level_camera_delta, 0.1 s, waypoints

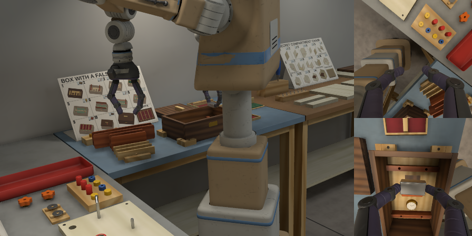R 131 438 1778, 0 100 1, 54 1 -84, 44, tips 0 -31 146, 0 30 146. L -171 306 1221, 0 100 0, -95 0 30, 34, tips 0 26 146, 0 -25 147. Base. Camera 1381, -2 27 96, 100 7 0

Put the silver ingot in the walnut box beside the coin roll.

R481568491499502500485t500519494i500471490 L500500500500501499499i500500500 B500500500
